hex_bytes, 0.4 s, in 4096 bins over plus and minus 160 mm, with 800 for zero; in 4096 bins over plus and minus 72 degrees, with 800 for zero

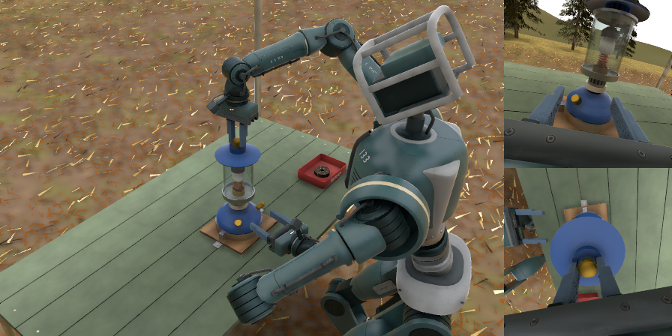R -42 689 1167, 0 100 0, -84 0 54, 27. L 33 885 1045, -69 0 72, 72 0 69, 70. Base. Camera 1015, 0 56 83, 100 0 0

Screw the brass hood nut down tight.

7FF80080080280D806A678008008008008008005C4800800800
